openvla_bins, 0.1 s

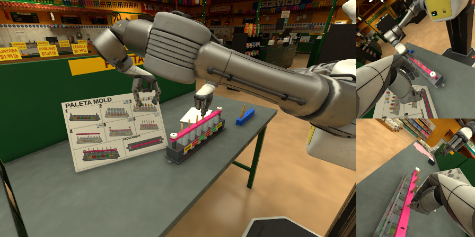R 126 -26 896, -5 91 41, -76 23 -61, 0, tips 17 41 134, 18 54 135, 7 48 68, -11 47 60. L -120 -65 683, 1 90 44, -85 23 -46, 41, tips 14 -22 134, 25 -79 136, 7 -80 135, -11 -43 71. Base. Camera 1328, -1 -90 -44

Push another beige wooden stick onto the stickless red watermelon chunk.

129 128 127 128 128 128 1 128 128 128 128 128 128 128 128 128 128 128 128 128 128 128 128 128 128 101 128 128 128 128 128 128 128 128 128 128 128 128 128 128 128
